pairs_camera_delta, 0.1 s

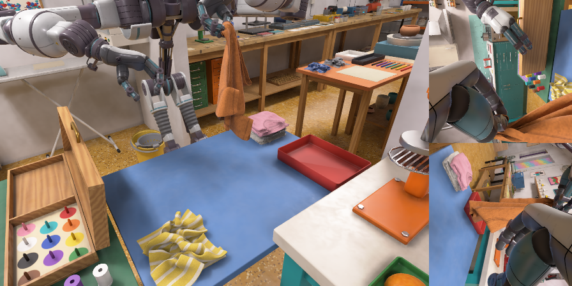R -208 -155 800, 44 88 -19, 88 -38 29, 44, tips 21 26 153, 30 90 155, 6 91 155. L 23 -327 768, 29 86 -42, 95 -20 25, 0, tips 21 -52 151, 27 -69 153, 5 -66 152. Base. Camera 585, -5 -86 -51

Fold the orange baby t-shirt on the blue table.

R: position x=+0 y=+0 z=+0 grip=-1 thumb thumb_x=+0 thumb_y=+0 thumb_z=+0 index index_x=+0 index_y=+0 index_z=+0 middle middle_x=+0 middle_y=+0 middle_z=+0 | L: position x=+0 y=+0 z=+0 rotation rx=+1.0 ry=+0.7 rz=-0.2 thumb thumb_x=+5 thumb_y=-27 thumb_z=-13 index index_x=+2 index_y=+20 index_z=-9 middle middle_x=+1 middle_y=+7 middle_z=-4
